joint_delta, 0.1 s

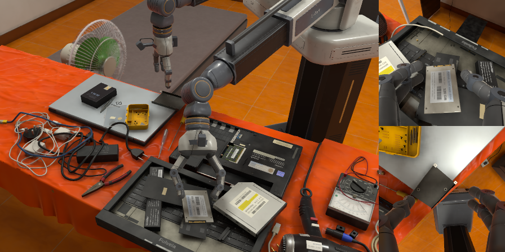R joints -28 87 193 0 -88 119, 591 111 834, -1 -1 -100, -2 -100 1, 87, tips 0 -53 145, 12 51 147, -12 51 147. L joints 26 77 199 -44 -51 159, 643 606 802, 21 70 -69, 96 -27 2, 61, tips 0 40 145, 12 -38 146, -12 -38 146. Torso joints 602. Camera 879 1201 1497, -26 -75 -61, -95 31 2

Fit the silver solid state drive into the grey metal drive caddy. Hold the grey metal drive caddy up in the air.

R500493502502506595501t500500500i500500500m500500500 L500500500500500500501t500501500i500499500m500499500
